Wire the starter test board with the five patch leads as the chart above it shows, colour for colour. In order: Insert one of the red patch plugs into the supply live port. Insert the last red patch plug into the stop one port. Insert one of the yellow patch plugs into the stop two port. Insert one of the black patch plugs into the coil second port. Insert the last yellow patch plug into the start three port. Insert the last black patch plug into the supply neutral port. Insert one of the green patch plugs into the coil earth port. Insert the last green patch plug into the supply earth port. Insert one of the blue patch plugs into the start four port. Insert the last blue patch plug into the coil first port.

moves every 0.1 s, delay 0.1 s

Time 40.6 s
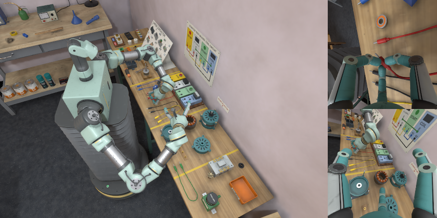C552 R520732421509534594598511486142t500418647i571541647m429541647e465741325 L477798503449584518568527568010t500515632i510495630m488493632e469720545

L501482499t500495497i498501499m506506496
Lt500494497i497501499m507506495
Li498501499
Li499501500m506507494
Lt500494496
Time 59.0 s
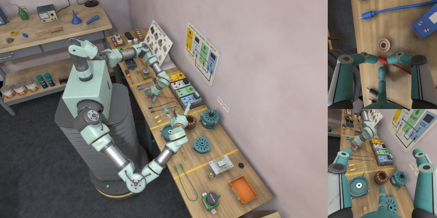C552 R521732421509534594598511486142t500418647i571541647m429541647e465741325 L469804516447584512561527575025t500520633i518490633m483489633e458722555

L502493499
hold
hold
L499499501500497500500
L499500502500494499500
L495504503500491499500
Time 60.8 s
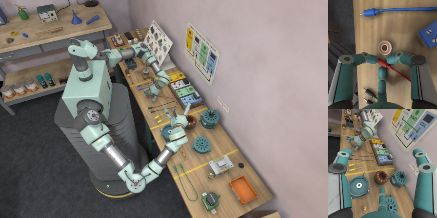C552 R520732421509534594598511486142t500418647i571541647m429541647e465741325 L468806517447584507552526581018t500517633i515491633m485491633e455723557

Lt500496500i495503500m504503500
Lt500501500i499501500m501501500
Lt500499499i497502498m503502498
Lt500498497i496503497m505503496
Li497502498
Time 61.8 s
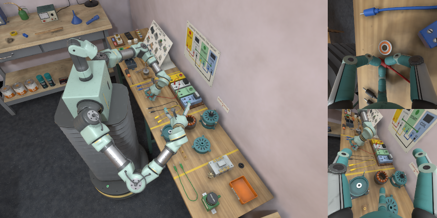C552 R520732421509534594598511486142t500418647i571541647m429541647e465741325 L468806517446584506552527581011t500515632i510494630m488492632e455723557

L498502500
hold
hold
L499500501
L499496501i500500502m503504497
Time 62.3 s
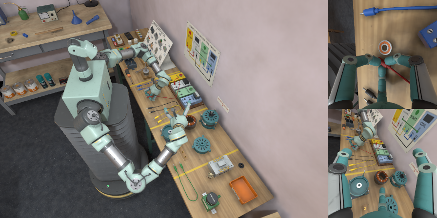C552 R520732421509534594598511486142t500418647i571541647m429541647e465741325 L468807517446584506552527581011t500515632i511494630m488492632e455723557

L500491501
L502484501
L502483500t500499499i501500500m502503497
Li501500500
L500494499
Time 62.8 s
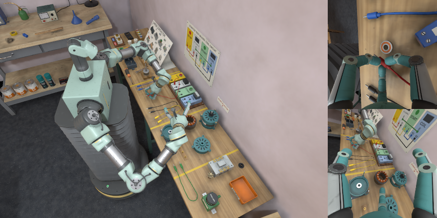C552 R520732421509534594598511486142t500418647i571541647m429541647e465741325 L469802517446584507552527581012t500515632i511494632m488493632e455721558

Lm502503498
hold
L499499500
L500494500t500497498i498501499m504505496
L502484500t500496498i496502498m506506495
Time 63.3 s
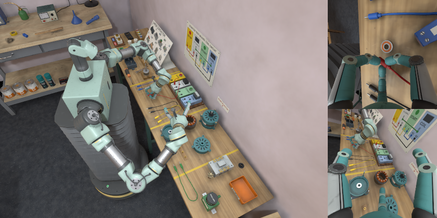C552 R520732421509534594598511486142t500418647i571541647m429541647e465741325 L469802517446584507552527581012t500515631i512494632m488493632e456720558

L503475500t500497499i497501499m505505496
L504472500t500496498
L503478500m506506495
L501487501i499501500
hold
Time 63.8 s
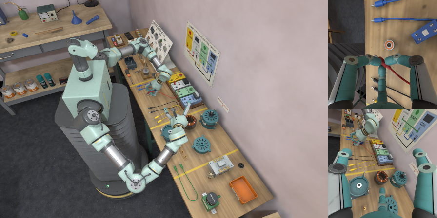C552 R520732421509534594598511486142t500418647i571541647m429541647e465741325 L471793517446584507552527581010t500515631i509495631m488493632e456716559

L499498500
hold
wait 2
L499496500t500494497i497501499m507508493
L499493500t500491495i494504496m511510490
Lt500491494i493504495m512510489
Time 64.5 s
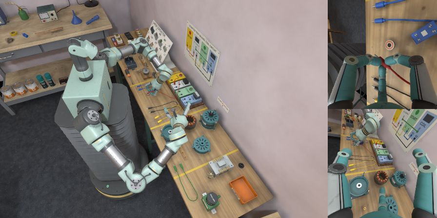C552 R520732421509534594598511486142t500418647i571541647m429541647e465741325 L471792518446584507552527581010t500515632i509495631m488493632e456715559

Li495503497
Li498501500m512511488
Li500500503
hold
hold
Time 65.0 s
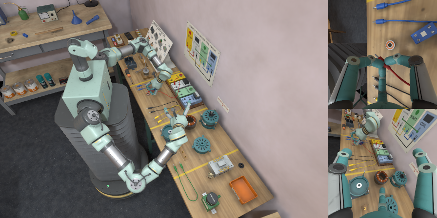C552 R520732421509534594598511486142t500418647i571541647m429541647e465741325 L471791518446584507552527581007t500514632i505497627m488493632e456714560

Lt500491493i501499503m513512487
Li499500501
hold
Li497502498
hold
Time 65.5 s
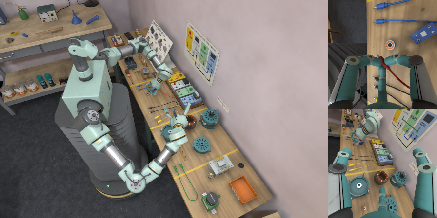C552 R520732421509534594598511486142t500418647i571541647m429541647e465741325 L471791518446584507552527581009t500514632i507495631m488493632e456714560

hold
Li499501500m513512486
hold
Lt500490492i502499504
Li495503501
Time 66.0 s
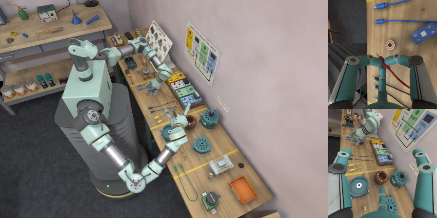C552 R520732421509534594598511486142t500418647i571541647m429541647e465741325 L471791518446584507552527581008t500514632i507496630m488493632e456714560

Li494504501
Lt500490493i494504501
Li494503501
Li493503501
hold
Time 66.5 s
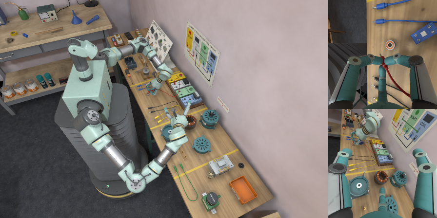C552 R520732421509534594598511486142t500418647i571541647m429541647e465741325 L471791518446584507552527581008t500514632i508496636m488493632e456714560

hold
hold
hold
hold
L502493503503497498500
L505487507506493496500
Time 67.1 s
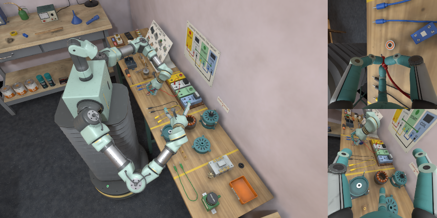C552 R520732421509534594598511486142t500418647i571541647m429541647e465741325 L471791518446584507552527581007t500514632i506496639m488494632e456714560

L510477512510487492500
L513471516513482489500
L517464521515476486500
L520461524517473485500
L523462527517471484500
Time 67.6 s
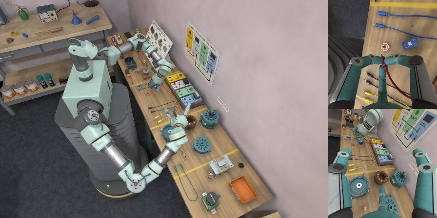C552 R520732421509534594598511486142t500418647i571541647m429541647e465741325 L476782523455589509537509592007t500514632i506496639m488494632e452708563

L526468529516470483500
L528479533515469482500
L531488536513469481500
L533496538512469481500
L534500540511469481500
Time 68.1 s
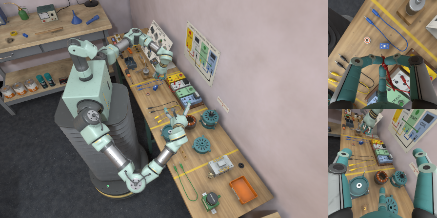C552 R520732421509534594598511486142t500418647i571541647m429541647e465741325 L488771536473595514492483598007t500514632i506497639m488494632e446702568

L535503540510468481500
L535504541508468480500
L535506540507468480500
L532510538506470480500
L524523528504478485500
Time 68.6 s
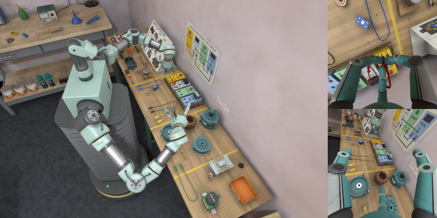C552 R520732421509534594598511486142t500418647i571541647m429541647e465741325 L504772554493598519443480579007t500514632i506497639m488494632e443705569

L514535517502486490500
L506536506
L501529502
L500515499
hold
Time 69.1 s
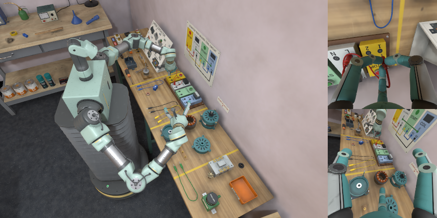C552 R520732421509534594598511486142t500418647i571541647m429541647e465741325 L511785562502598522424487564007t500514632i506497639m488494632e443713568

L499500498
hold
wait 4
L499497499
hold
hold
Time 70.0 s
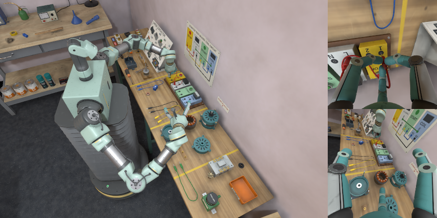C552 R520732421509534594598511486142t500418647i571541647m429541647e465741325 L511787562502597522425487564007t500514632i506497639m488494632e443714568

hold
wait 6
L499501499500500499500
L499503499
L499505499
L499504500
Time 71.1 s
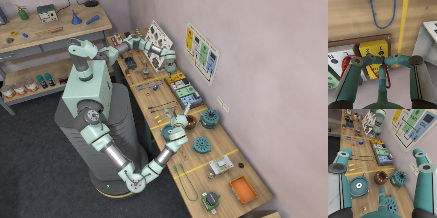C552 R520732421509534594598511486142t500418647i571541647m429541647e465741325 L511787562503597522425488564007t500514632i506497639m488494632e443714568

L499504499
L499503499
L499503499
L499503499
L498502500
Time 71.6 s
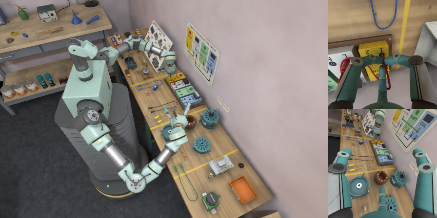C552 R520732421509534594598511486142t500418647i571541647m429541647e465741325 L511790562503597522425488564007t500514632i506497639m488494632e443715568

L498502499
hold
L499502498
L500502499
L501502500
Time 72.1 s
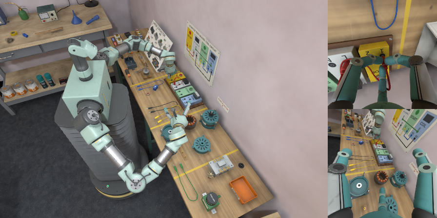C552 R520732421509534594598511486142t500418647i571541647m429541647e465741325 L511791562503597522425488564007t500514632i506497639m488494632e443716568

L500501501
L499501501
L498502500
hold
L499502499
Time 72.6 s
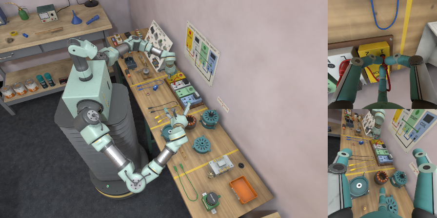C552 R520732421509534594598511486142t500418647i571541647m429541647e465741325 L511791562503597522425488564007t500514632i506497639m488494632e443716567

L499502500
hold
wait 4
Lt500501501i507495493m499499501
Lt500506501i514491493m495496501
Lt500507501i515491492m494495501
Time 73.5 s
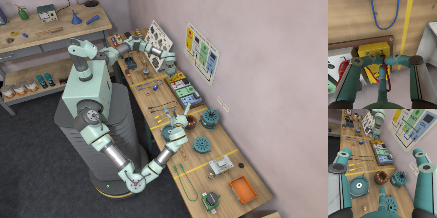C552 R520732421509534594598511486142t500418647i571541647m429541647e465741325 L511792562503597522425488564008t500514632i507496637m488494632e443716567

Lt500506501i508496499m494496501
Lt500501500i501500501m498499500
hold
L499497499i498501501m501501500
L499494500498500499500t500499500
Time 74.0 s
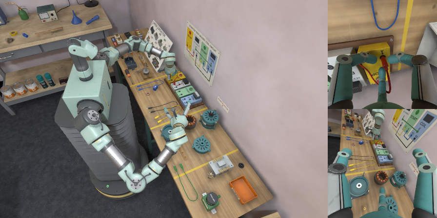C552 R520732421509534594598511486142t500418647i571541647m429541647e465741325 L511792562503597522425488564026t500521633i518490632m482489632e443717567

L499491502496500500500
L499488504494500500500
L499488505493500501500
L499491503
hold
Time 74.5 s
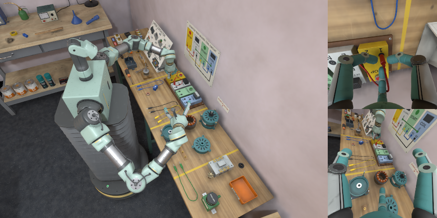C552 R520732421509534594598511486142t500418647i571541647m429541647e465741325 L511789563503599515425492565023t500520633i517490632m483490632e442715568

L500497499
hold
hold
hold
Lt500496500i497502500m503502500
Lt500495500i496502500m504503500
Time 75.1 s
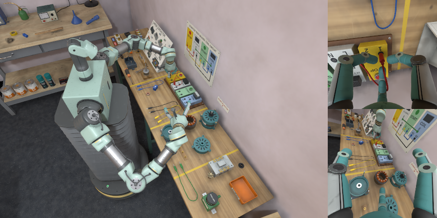C552 R520732421509534594598511486142t500418647i571541647m429541647e465741325 L511789563503599514425493565023t500520633i517490632m483490632e442715568

Li496502500m504503500
Lt500496500i496502500m504502500
Lt500496500i496502500m504502500
Lt500496500i496503500m504502500
Lt500495500i496503500m504503500
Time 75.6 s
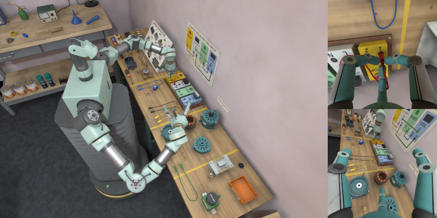C552 R520732421509534594598511486142t500418647i571541647m429541647e465741325 L511788563503599514425493565010t500513633i512493632m489493633e442715568

Lt500495500i496503500m504503500
Lt500499499i499500499m501501499
Lt500495496i493504496m507504495
Lt500494496i492504495m508505494
Lt500494496i492504495m508505494
